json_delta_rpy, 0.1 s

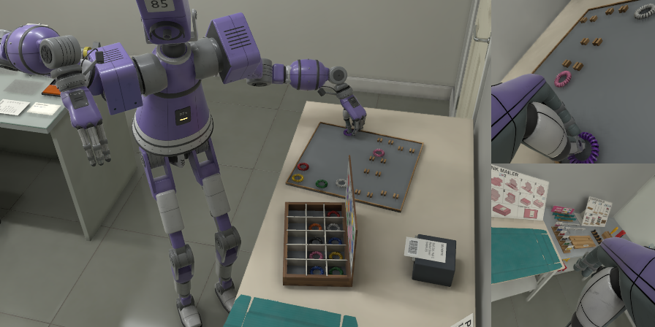R 431 -321 572, 0 0 -100, 100 0 0, 96, tips 15 -12 123, 21 106 124, 4 106 125, -13 107 122. L 89 633 28, 0 0 -100, -97 -24 0, 0, tips 16 -38 125, 16 -56 125, 6 -44 70, -10 -40 62. Base. Camera 1574 -434 1397, -71 30 -64, 43 90 -6

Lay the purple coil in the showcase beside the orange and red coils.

{"left": {"position": {"x": -0.6, "y": -0.6, "z": 9.5}}}
